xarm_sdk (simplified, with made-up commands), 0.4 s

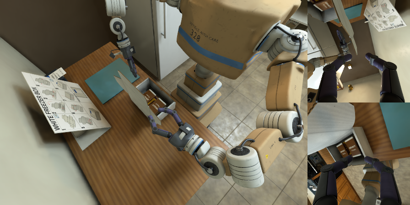R 425 -182 981, 14 44 -89, -47 -76 -45, 29, tips 0 -24 145, 0 22 146. L 530 121 1104, 8 -99 -12, 97 5 26, 34, tips 0 25 146, 0 -25 146. Base. Camera 634 281 1574, -25 -39 -89, -75 66 -8
right.set_servo_cartesian([424.9, -181.7, 981.1, -153.2, 5.9, -28.5])
right.set_gripper_position(196)
right.move_thumb(0.0, -23.7, 145.1)
right.move_index(0.0, 22.0, 145.7)
left.set_servo_cartesian([529.7, 120.8, 1103.9, 115.0, 73.5, 28.9])
left.set_gripper_position(226)
left.move_thumb(0.0, 25.3, 146.0)
left.move_index(0.0, -24.9, 146.3)
base.move(0.0, 0.0, 0.0)

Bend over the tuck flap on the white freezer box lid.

right.set_servo_cartesian([432.9, -230.3, 1010.9, -141.5, 29.8, -40.1])
right.set_gripper_position(231)
right.move_thumb(0.0, -25.5, 145.5)
right.move_index(0.0, 25.6, 146.3)
left.set_servo_cartesian([529.4, 119.6, 1104.0, 115.3, 73.6, 29.1])
left.set_gripper_position(230)
left.move_thumb(0.0, 25.3, 146.1)
left.move_index(0.0, -25.3, 146.4)
base.move(0.0, -0.1, 0.0)
